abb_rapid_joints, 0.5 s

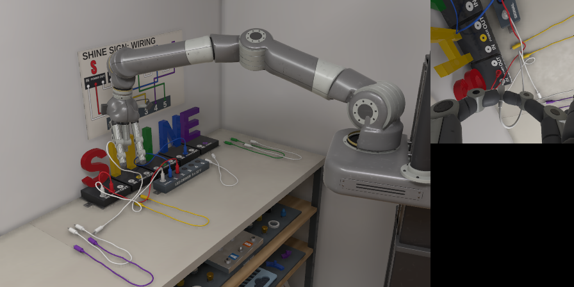R joints 22 72 67 56 141 -89 96, 821 50 197, 14 1 -99, -74 66 -10, 4, tips 0 -16 159, 30 125 156, 0 11 161, -30 121 160. Torso joints 879. Base. Camera 57 1248 804, 31 -86 -40, -94 -34 -1
MoveAbsJ [21.9,72.1,66.5,55.8,140.5,-88.7,96.5], vmax, fine, tool0;
g_MoveTo 4.3;
Set_thumb [0.0,-16.4,159.5];
Set_index [30.3,125.4,156.4];
Set_middle [0.0,11.2,161.4];
Set_ring [-30.3,121.3,159.9];
Set_torso [878.7];
Set_base [0.0,0.0,0.0];

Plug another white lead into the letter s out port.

MoveAbsJ [41.4,83.6,73.8,70.1,126.3,-50.9,80.4], vmax, fine, tool0;
g_MoveTo 0.0;
Set_thumb [0.0,9.3,139.9];
Set_index [30.3,126.8,155.8];
Set_middle [0.0,-26.7,128.2];
Set_ring [-30.3,126.8,153.9];
